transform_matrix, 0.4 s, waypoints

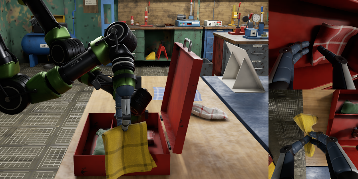R 507 -288 222, -1 0 -100, -14 99 1, 0, tips 0 -15 143, 12 -2 144, -12 -2 145. L 544 34 31, 0 26 -97, -2 97 26, 22, tips 0 20 146, 12 -19 147, -12 -19 147. Base. Camera 536 -1098 545, 0 96 -27, 100 0 0
right matrix: -0.990 -0.144 -0.005 0.507 -0.144 0.990 0.005 -0.288 0.005 0.005 -1.000 0.222; gripper: 0.000; thumb: 0.000 -0.015 0.143; index: 0.012 -0.002 0.144; middle: -0.012 -0.002 0.145
left matrix: -1.000 -0.021 -0.005 0.544 -0.021 0.965 0.260 0.034 -0.001 0.260 -0.965 0.031; gripper: 0.022; thumb: 0.000 0.020 0.146; index: 0.012 -0.019 0.147; middle: -0.012 -0.019 0.147
base: 0.000 0.000 0.000

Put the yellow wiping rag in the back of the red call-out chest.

right matrix: -0.990 -0.144 -0.005 0.507 -0.144 0.990 0.004 -0.288 0.005 0.004 -1.000 0.222; thumb: 0.000 -0.005 0.139; index: 0.012 -0.008 0.141; middle: -0.012 -0.011 0.141
left matrix: -1.000 -0.021 -0.003 0.544 -0.022 0.974 0.227 0.023 -0.002 0.228 -0.974 0.034; thumb: 0.000 0.021 0.146
